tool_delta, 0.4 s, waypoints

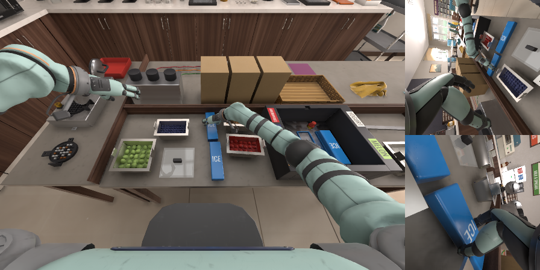R 53 596 475, 0 91 42, -100 0 -1, 53, tips 12 12 106, 17 77 108, 4 77 106. L -254 297 349, -12 82 56, -98 0 -21, 66, tips 13 0 104, 20 -78 105, 5 -79 106. Base. Head 0 50. Camera 607, 0 83 56, 100 0 0

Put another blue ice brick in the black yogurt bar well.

R500500500500500500515t500488499i500502498m500501499 L500500500500500500499t500500500m500500500 B500500500 E500500
